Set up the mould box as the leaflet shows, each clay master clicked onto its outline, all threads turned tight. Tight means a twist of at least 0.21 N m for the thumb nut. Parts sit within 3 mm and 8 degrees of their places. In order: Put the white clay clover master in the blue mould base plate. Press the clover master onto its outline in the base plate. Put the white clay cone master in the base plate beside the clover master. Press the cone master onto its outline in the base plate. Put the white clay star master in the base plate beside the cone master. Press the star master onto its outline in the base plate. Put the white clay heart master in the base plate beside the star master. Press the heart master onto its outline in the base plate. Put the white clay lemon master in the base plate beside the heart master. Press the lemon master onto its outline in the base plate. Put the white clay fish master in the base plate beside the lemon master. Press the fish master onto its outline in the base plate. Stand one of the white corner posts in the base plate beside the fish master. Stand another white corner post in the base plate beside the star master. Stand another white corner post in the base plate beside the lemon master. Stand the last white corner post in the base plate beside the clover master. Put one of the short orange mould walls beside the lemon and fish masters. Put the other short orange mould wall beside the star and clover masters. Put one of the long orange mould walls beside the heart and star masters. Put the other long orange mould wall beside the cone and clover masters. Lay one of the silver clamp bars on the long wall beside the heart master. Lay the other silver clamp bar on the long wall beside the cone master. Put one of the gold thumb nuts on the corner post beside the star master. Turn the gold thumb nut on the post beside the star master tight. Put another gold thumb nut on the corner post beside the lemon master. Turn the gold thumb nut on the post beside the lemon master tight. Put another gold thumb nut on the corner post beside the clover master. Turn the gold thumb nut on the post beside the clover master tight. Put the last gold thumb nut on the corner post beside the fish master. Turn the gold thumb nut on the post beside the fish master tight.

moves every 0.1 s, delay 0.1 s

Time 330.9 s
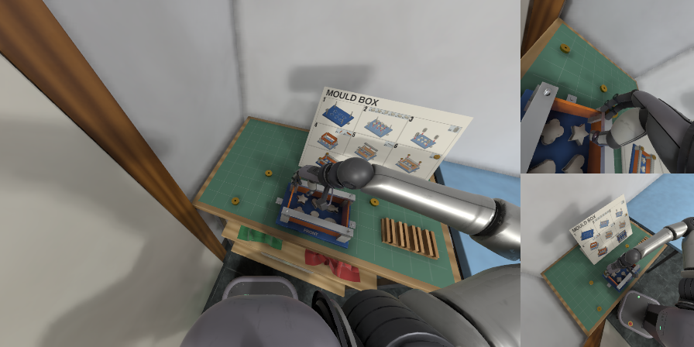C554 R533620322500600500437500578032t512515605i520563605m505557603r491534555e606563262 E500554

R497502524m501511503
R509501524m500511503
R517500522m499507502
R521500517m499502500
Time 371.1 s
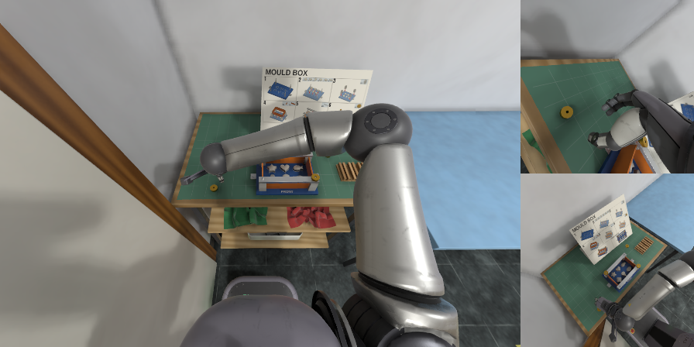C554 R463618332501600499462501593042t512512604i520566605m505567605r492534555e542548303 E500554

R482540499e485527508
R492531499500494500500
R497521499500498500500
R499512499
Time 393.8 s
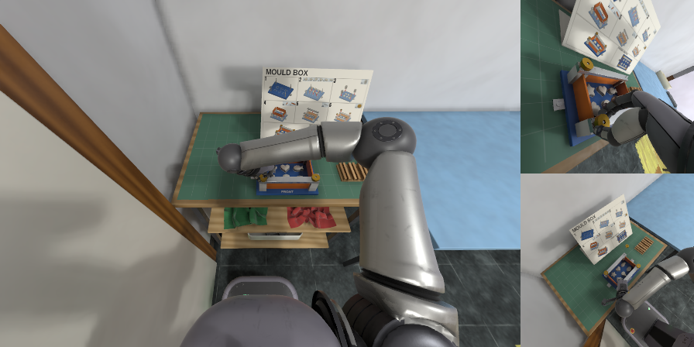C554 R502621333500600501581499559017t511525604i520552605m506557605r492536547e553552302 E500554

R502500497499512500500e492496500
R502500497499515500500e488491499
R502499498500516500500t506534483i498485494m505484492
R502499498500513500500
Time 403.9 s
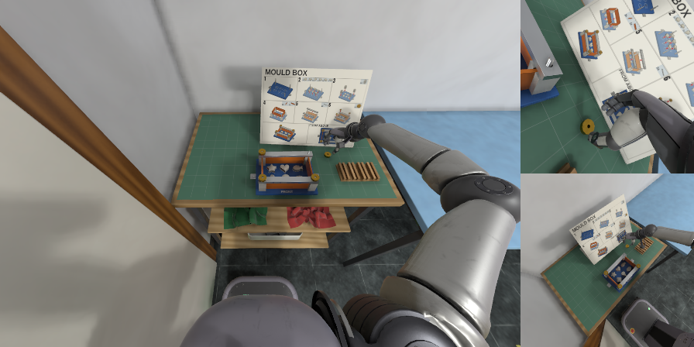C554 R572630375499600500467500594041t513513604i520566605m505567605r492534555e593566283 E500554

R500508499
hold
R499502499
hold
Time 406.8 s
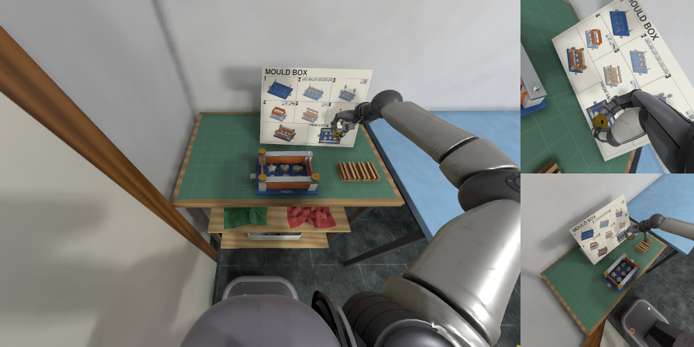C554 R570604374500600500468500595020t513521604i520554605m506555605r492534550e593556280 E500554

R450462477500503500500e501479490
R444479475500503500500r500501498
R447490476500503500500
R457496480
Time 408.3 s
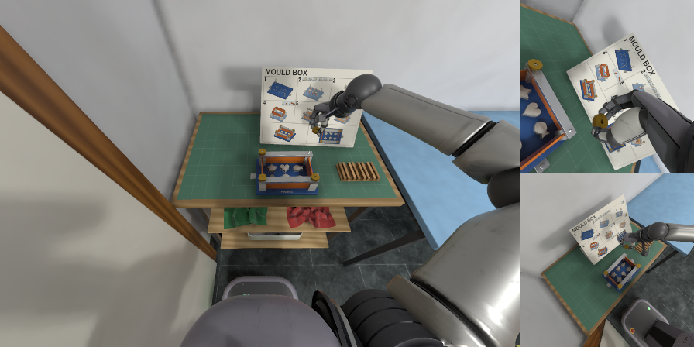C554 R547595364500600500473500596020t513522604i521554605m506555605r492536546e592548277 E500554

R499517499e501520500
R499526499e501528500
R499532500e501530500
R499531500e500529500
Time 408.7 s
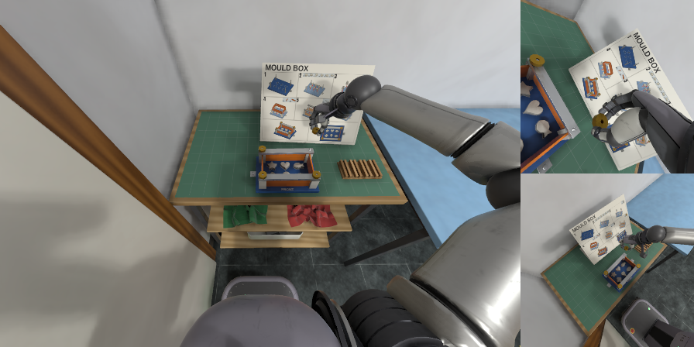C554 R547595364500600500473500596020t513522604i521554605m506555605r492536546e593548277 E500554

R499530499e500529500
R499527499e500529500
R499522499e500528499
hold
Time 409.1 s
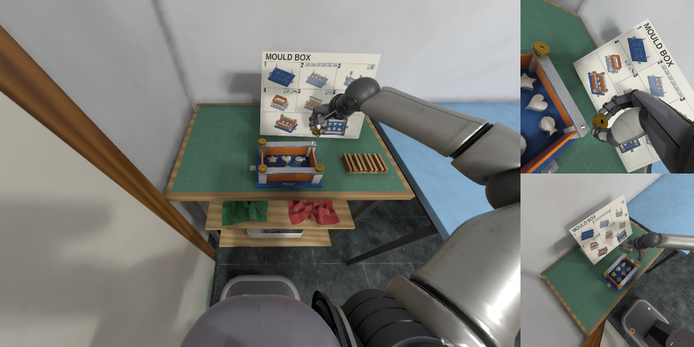C554 R547596364500600500473500596020t513522604i521554605m506555605r492536546e593549277 E500554

hold
hold
R499500499
hold
hold
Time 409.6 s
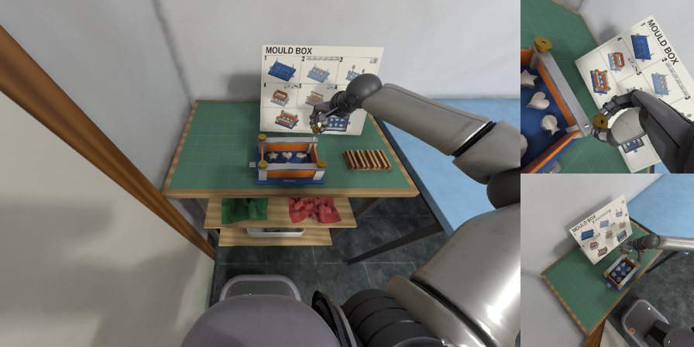C554 R547595364500600500473500596020t513522604i521554605m506555605r492536546e593548277 E500554

R499506499
R499511499500500501500
R499514499
R499513499
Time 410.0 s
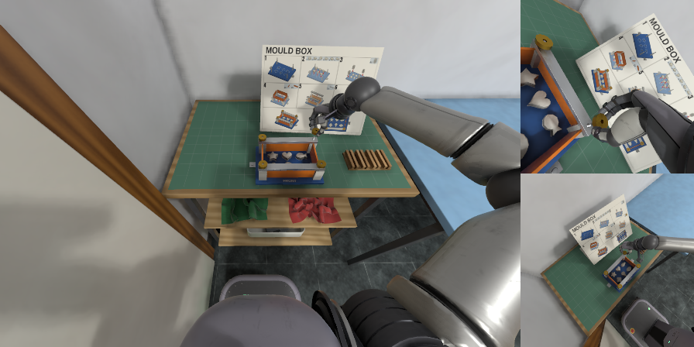C554 R547597363500600500473500596020t513522604i521554605m506555605r492536546e593549277 E500554

R499510499
R498509499
R499508499
R499507500
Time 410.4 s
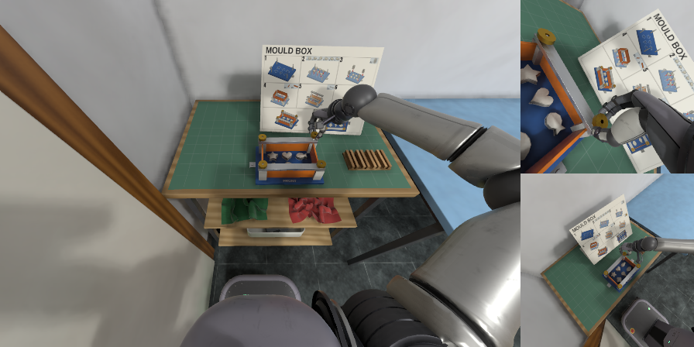C554 R547601363499600500473500596020t513522604i521554605m506555605r492536546e593550278 E500554

hold
hold
R499501499
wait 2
R499500500500508500500
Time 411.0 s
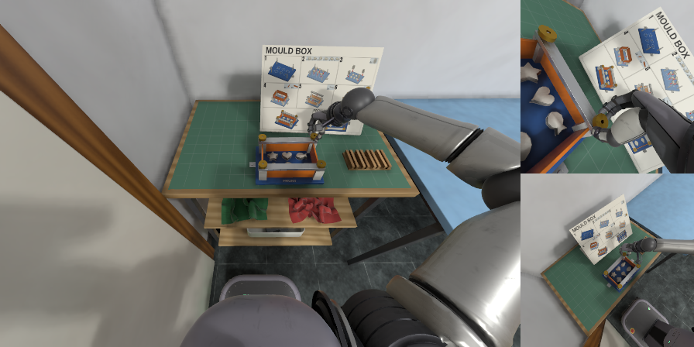C554 R547602364499600500473500596020t513522604i521554605m506555605r492536546e593550278 E500554

R499500500500517500500
R499501500500531500500e491489505
R499501500500542500500
R500500500500549499500t503511498
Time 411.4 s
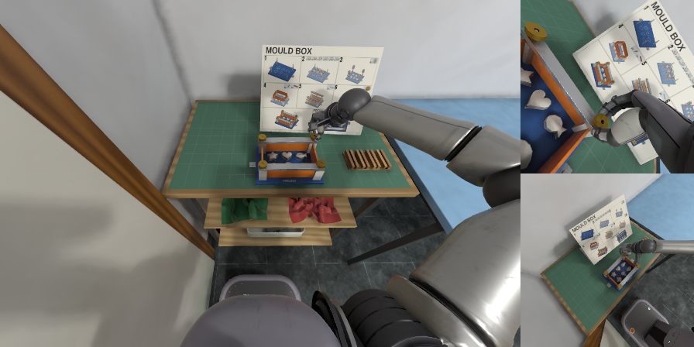C554 R547602364499600500492500600020t512522604i521554605m506555605r492536546e591547279 E500554

R500500500500551499500e475485518
R500500500501546499500
R500500500501537499500t502508498i499497499m499495498
R499500500501524499500t500503500i500499500m500499500
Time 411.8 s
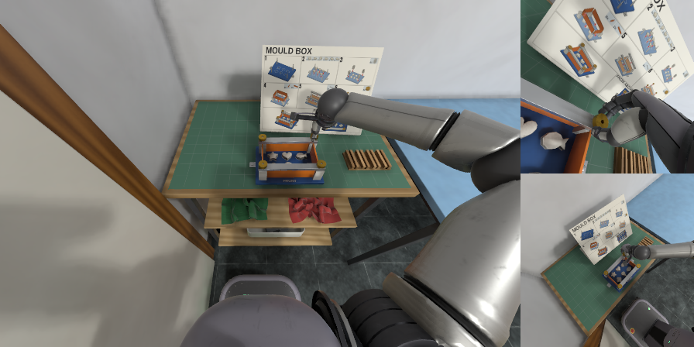C554 R547602364500600500542500591020t513522604i521554605m506555605r492536546e583543284 E500554

Rt499499500i500501500m500501500
Rt500498500i500502500m501503500
R499500499500502500500t500497500i500504500m500504500
Rt500496500i500505500m500505500
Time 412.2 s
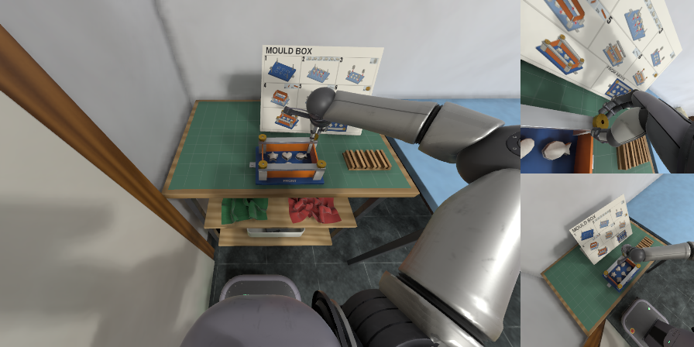C554 R547602364500600500556500583024t513519605i521555605m506557605r492536546e581542286 E500554

Rt500495500i500507500m500506500r500499504
R499499499t500497500r500498506
Ri499504500r500498507
hold
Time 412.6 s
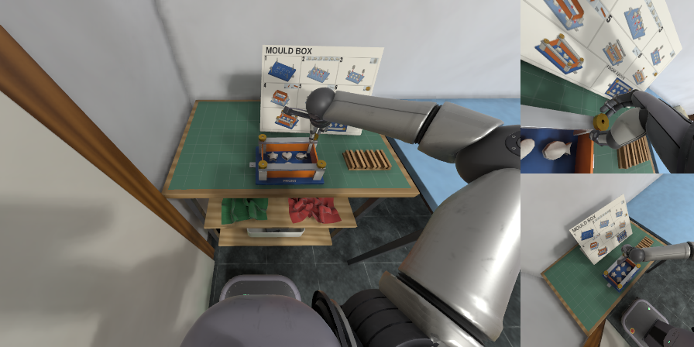C554 R547602364500600500556500583035t513515605i521562605m506563605r492534551e581542286 E500554

R499499500500499500500r500500503
R499499500500492500500r500500502
R499499499500483500500
R499499499500470500500
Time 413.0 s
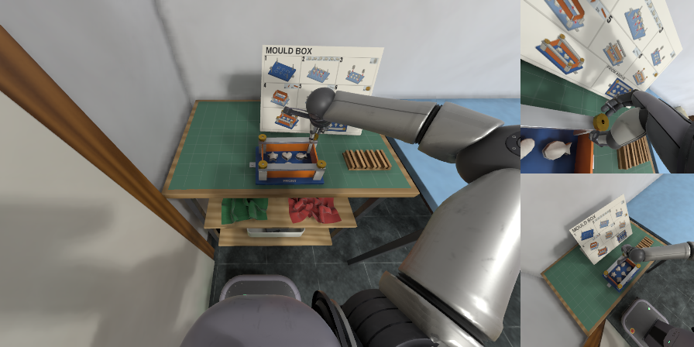C554 R547602364500600500555500584036t512515605i520563605m506563605r492534555e581542286 E500554

R499499499500460500500e525513483
R499499499501460500500
R499499499501465500500
R499500495501477500500
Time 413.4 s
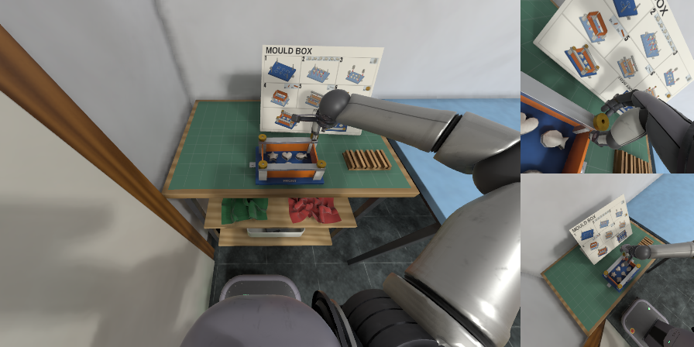C554 R547602364500600500517500599036t513515605i520563605m506564605r492533555e589546280 E500554

R501501490
R508502489499495500500
R516501490
R518500488
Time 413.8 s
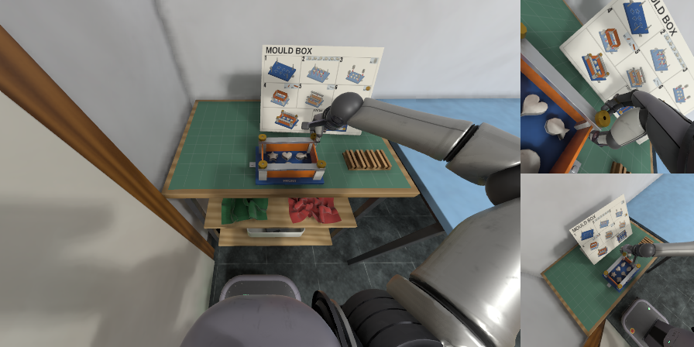C554 R548602361500600500502500600037t513515605i520565605m506564605r492533555e593548277 E500554

R515500482
R506499477i500495500
R496499475
R485499480i500492500
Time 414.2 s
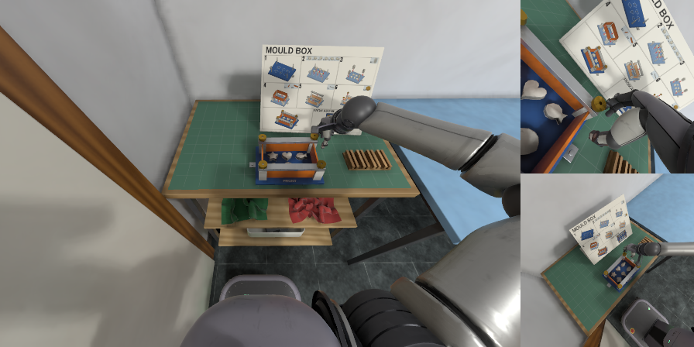C554 R553603356500600500501500600038t513515605i520568606m506564605r492533555e597549271 E500554

R476499487i500492499e497498503
R470499495e492496510
R470501501i502500500
R472501509i501502500
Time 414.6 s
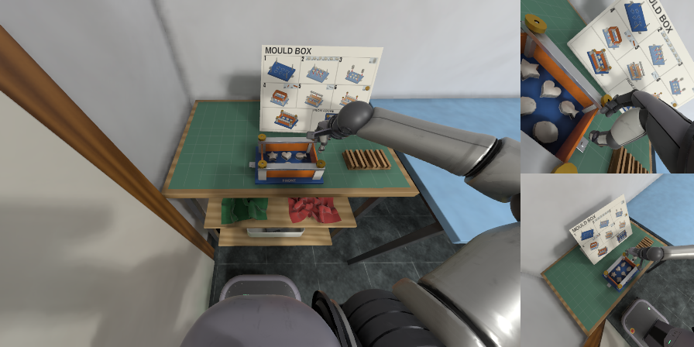C554 R547602353500600500503500600032t513515605i519559605m504559604r492534555e595548273 E500554

R476501518i501503501m501507502
R488503524i500503500m502511503
R502504525i500503500m501511503
R515503519m501512503
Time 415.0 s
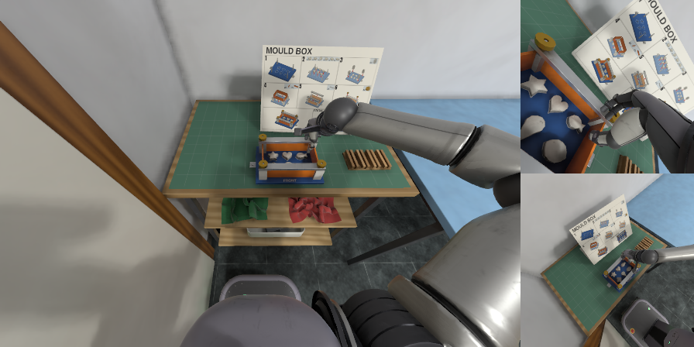C554 R541602357500600500501500600033t513515605i520562605m505559604r492534555e591546279 E500554

R522501512m500508502
R526500504
R526499498m499499500
R522499491m499495499
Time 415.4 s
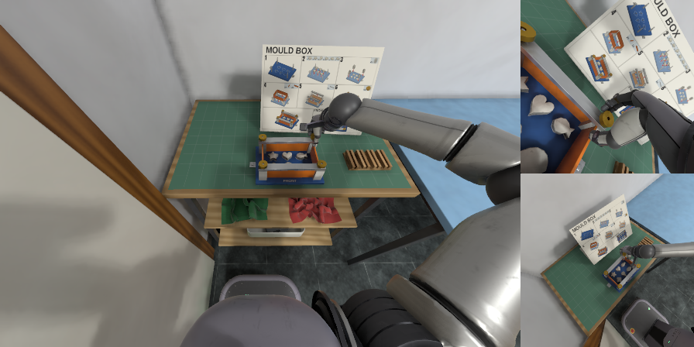C554 R547602361500600499501501600040t513515605i521566605m506570607r492534555e593548277 E500554

R517499483i499497500
R507499477i499495500m500496499
R496499475i499493500e512507486
R484499480i499491500e504502495
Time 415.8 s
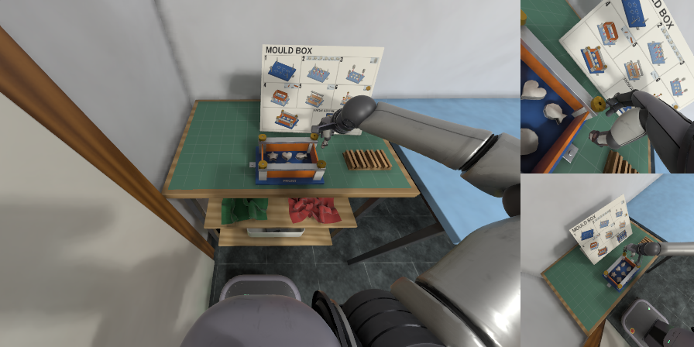C554 R553603356500600500502500600039t513515605i520568605m505565606r492534555e597549271 E500554

R476499488i500492500
R470499495i501495500
R470500501
R472500509500499500500i501501500
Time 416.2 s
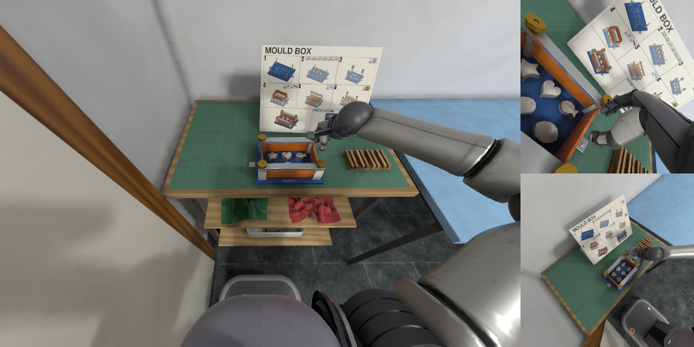C554 R547602353500600500503500600032t513515605i519559605m503561605r492534555e595548274 E500554

R475501517i501504500
R487503523m502508502
R501504525m502510502
R514503519i500502500m501511502
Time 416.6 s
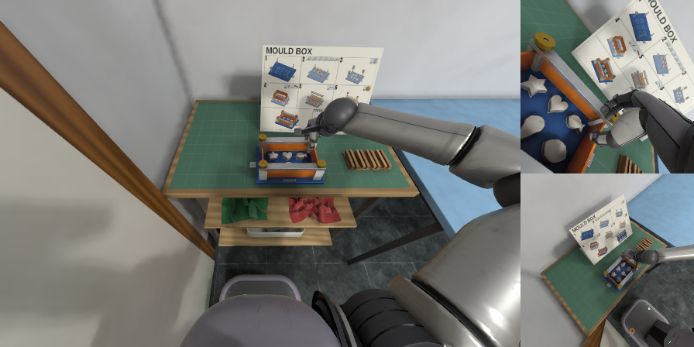C554 R541602357500600500501500600033t513515605i520562605m506558604r492534555e591546279 E500554

R522502512m500509502
R527500504
R527499498
R522498490m499496499e516509484
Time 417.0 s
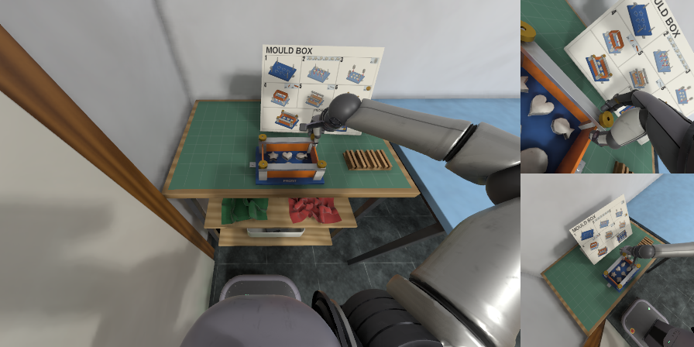C554 R548603361500600500501500600040t513515605i521566606m506569606r492533555e593547277 E500554

R516499483i499497500m499495499
R506499477i499494500
R495499476m500497500
R484499481i500493499
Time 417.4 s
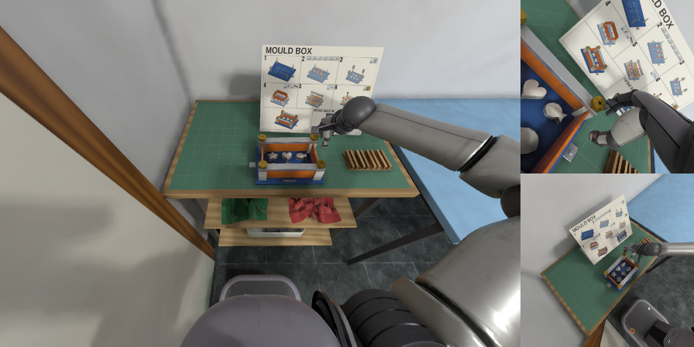C554 R553603356500600500502500600039t513515605i520568606m505565606r492534555e597550272 E500554

R476499488i500493499m500499500
R470499495i501496499
R470499501
R472500509i501502500m501502500
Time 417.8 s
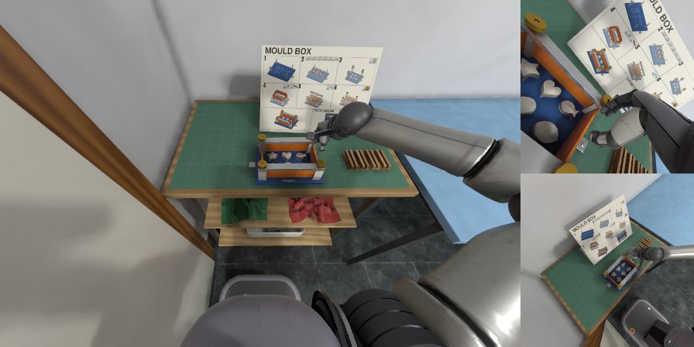C554 R547603353500600500503500600032t513515605i519559605m503560605r492534555e595548274 E500554

R476501517i501503501m502506501
R488502523i500504501m502508502
R502503525m502510502
R514502519m501511502
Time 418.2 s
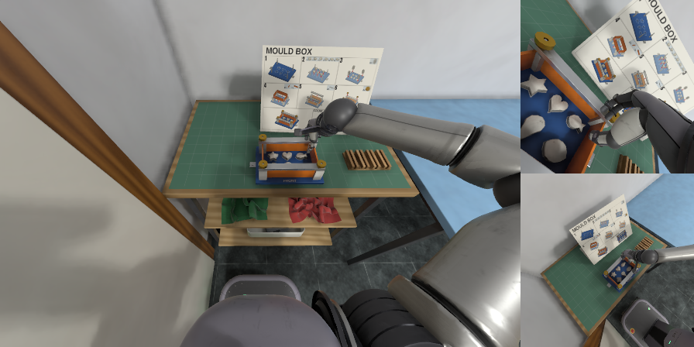C554 R541602357500600500501500600032t513515605i520563605m506558604r492534555e591546279 E500554

R521502513m501510502e504507499
R519501509m499506501e505507498
R511500507
R503499507m499497500
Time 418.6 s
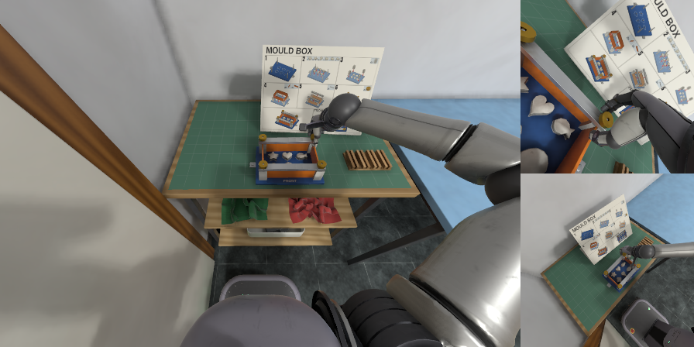C554 R546603361500600499501501600039t513515605i520564606m506569606r492533555e591548278 E500554

R499499505m499495499
R499499504m499495499
hold
hold
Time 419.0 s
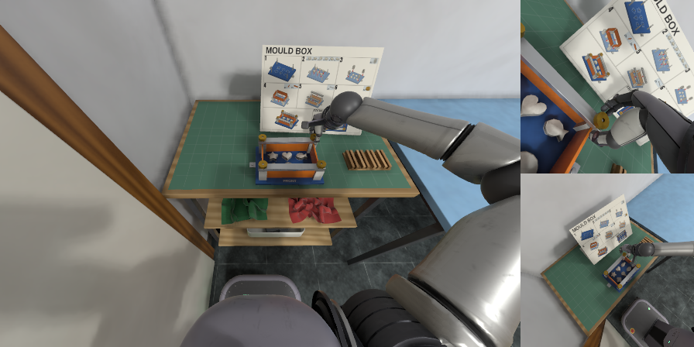C554 R547603363500600499501501600037t513515605i520564606m505565605r492534555e591548279 E500554

Rm500499500
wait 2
R499498495
R500498491
R507498490
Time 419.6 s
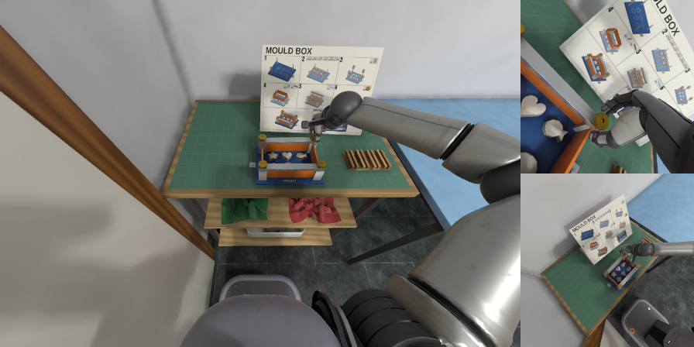C554 R547603362500600500501500600036t513515605i520564606m505564605r492534555e591548279 E500554

R515499490
R518499488
R515499482
R506499477i500495499
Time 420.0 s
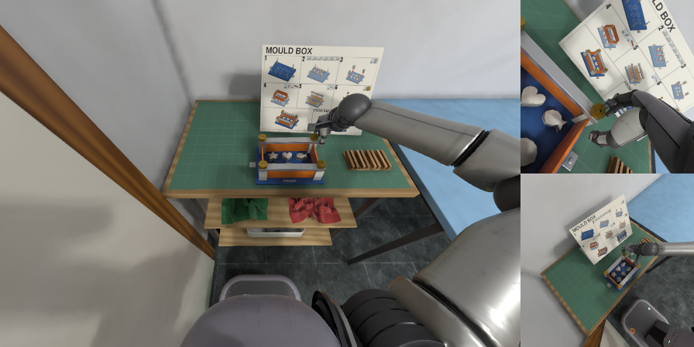C554 R552602359500600500501500600038t513515605i520568606m505564605r492534555e595549274 E500554

R496499475i500493499
R485499480i500492499
R476499487i500493499
R470499495i501496500e492496510
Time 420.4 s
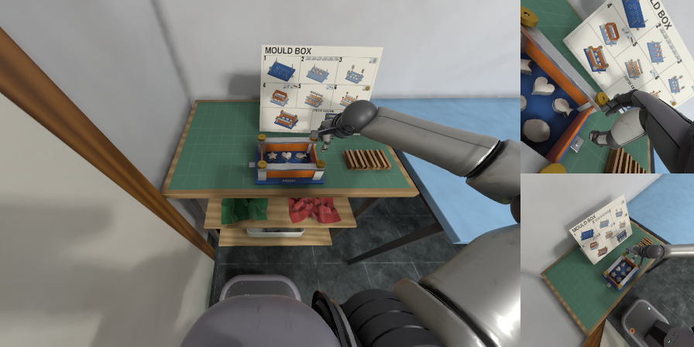C554 R549602353500600500502500600034t513515605i519560605m505564605r492534555e597549272 E500554

R470500501
R475501508i501502501
R480502517i500503500m501504501
R489502524i500503500m501506502
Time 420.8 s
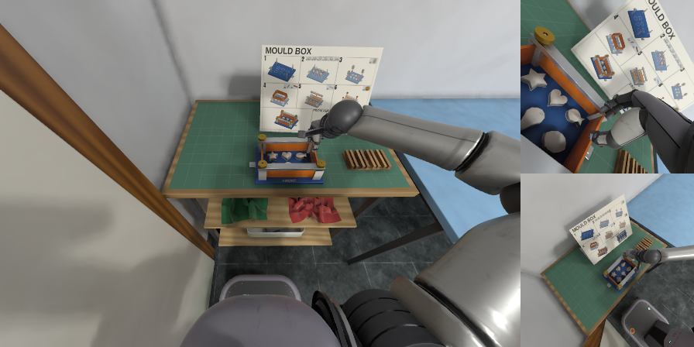C554 R542602355500600500502500600032t513515605i520561605m505558604r492534555e593547277 E500554

R499502528500500500500i500502500m501508502
R509502524m501510503
R516502518m501509502
R516500510m500505501
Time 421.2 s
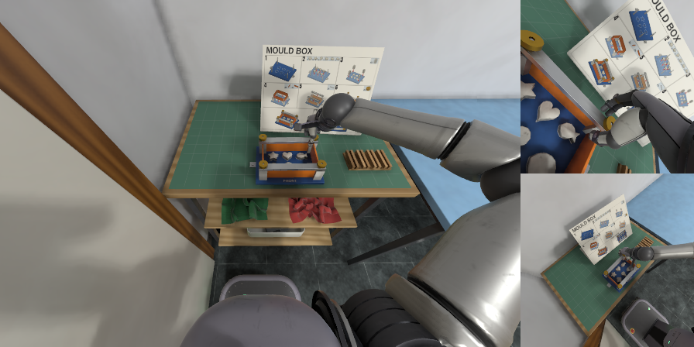C554 R543603362500600500502500600037t513515605i520563605m506567606r492534555e590547280 E500554

R512499505m499499499
R507498502m499496499
R504499501
hold
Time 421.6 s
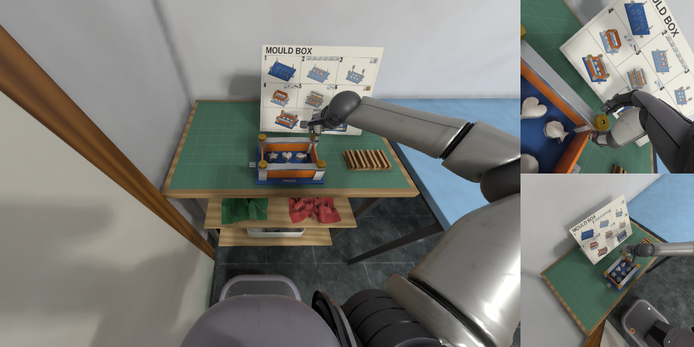C554 R547602363500600500502500600036t513515605i520563605m505565605r492534555e591547279 E500554

hold
hold
hold
R499499500500490500500
R499499500500479500500
